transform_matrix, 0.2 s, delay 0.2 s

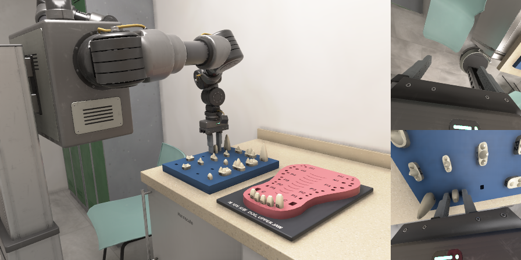R 570 -5 44, 0 0 -100, -100 6 0, 29. L 414 457 268, 0 0 -100, 0 -100 0, 110. Base. Camera -233 -853 400, 62 75 -23, 76 -65 -5
right matrix: -0.065 -0.998 -0.002 0.570 -0.998 0.065 -0.004 -0.005 0.004 0.001 -1.000 0.044; gripper: 0.029
left matrix: 1.000 -0.002 0.000 0.414 -0.002 -1.000 0.000 0.457 0.000 0.000 -1.000 0.268; gripper: 0.110
base: 0.000 0.000 0.000

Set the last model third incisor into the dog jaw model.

right matrix: -0.065 -0.998 0.000 0.571 -0.998 0.065 -0.003 -0.006 0.003 0.000 -1.000 0.040; gripper: 0.000
left matrix: 1.000 -0.002 0.000 0.414 -0.002 -1.000 0.001 0.457 0.000 -0.001 -1.000 0.268
